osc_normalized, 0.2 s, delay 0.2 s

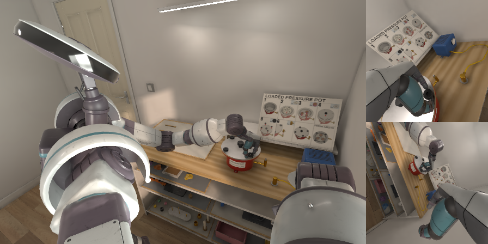R 545 -452 1138, 37 -27 -89, 58 81 -1, 34, tips 21 21 153, 21 96 155, 9 54 93. L 762 -32 967, -1 1 -100, -100 -4 1, 23, tips 21 -28 153, 22 -89 155, 8 -54 92. Base. Camera 76 -598 1640, 39 79 -46, 87 -49 -10

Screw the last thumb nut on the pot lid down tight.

[0.000, 0.000, 0.000, 0.000, 0.000, 0.000, 0.42, 0.000, 0.000, 0.000, 0.000, 0.000, 0.000, 0.000, 0.000, 0.000, 0.000, 0.000, 0.000, 0.000, 0.000, 0.000, 0.69, -0.001, -0.028, 0.000, 0.001, 0.031, 0.002, 0.000, 0.000, 0.000, 0.000, 0.000, 0.000]
